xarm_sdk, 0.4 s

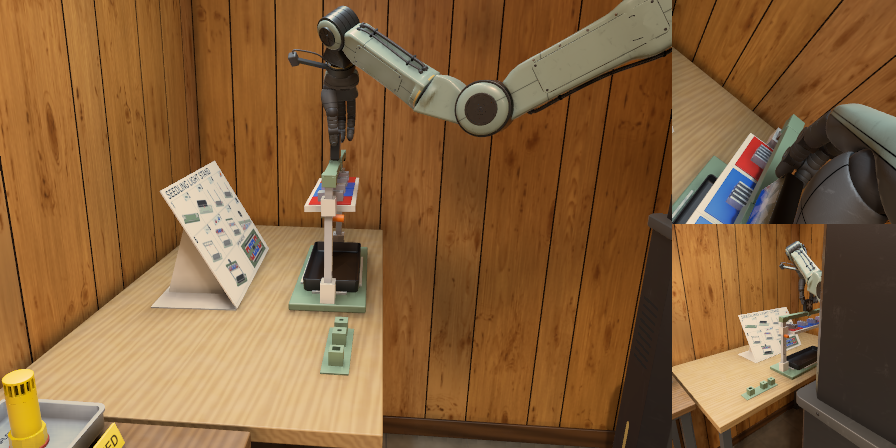R 410 641 361, 0 -3 -100, 100 8 -1, 55, tips 20 19 148, 27 93 150, 6 93 150, -16 87 145. Base. Camera -821 467 489, 95 13 -27, 14 -99 1
arm.set_servo_cartesian([410.3, 641.1, 361.1, -179.7, 1.7, 94.6])
arm.set_gripper_position(409)
arm.move_thumb(20.1, 18.8, 148.4)
arm.move_index(27.5, 93.2, 149.7)
arm.move_middle(5.7, 93.4, 149.6)
arm.move_ring(-15.8, 87.3, 145.5)
base.move(0.0, 0.0, 0.0)

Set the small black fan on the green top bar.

arm.set_servo_cartesian([410.3, 641.3, 357.5, -179.7, 1.6, 94.6])
arm.set_gripper_position(301)
arm.move_thumb(20.6, 21.8, 148.4)
arm.move_index(27.0, 91.2, 149.7)
arm.move_middle(5.7, 91.4, 149.6)
arm.move_ring(-15.8, 87.2, 145.5)
